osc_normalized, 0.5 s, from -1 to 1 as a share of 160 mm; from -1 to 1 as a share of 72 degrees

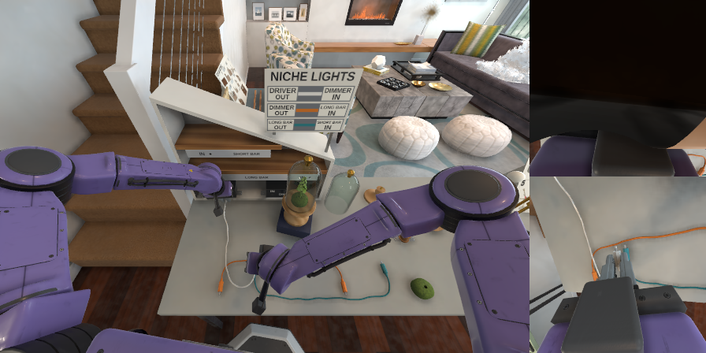R 331 65 74, 32 34 -89, 13 -94 -31, 12. L 568 228 49, 35 -4 -94, 14 -99 9, 12. Base. Camera 126 10 674, 68 9 -73, 14 -99 0

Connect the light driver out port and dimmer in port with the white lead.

[0.000, 0.000, 0.000, 0.000, 0.000, 0.000, 1.00, 0.026, 0.009, -0.004, 0.000, 0.000, 0.000, 1.00, 0.000, 0.000, 0.000]
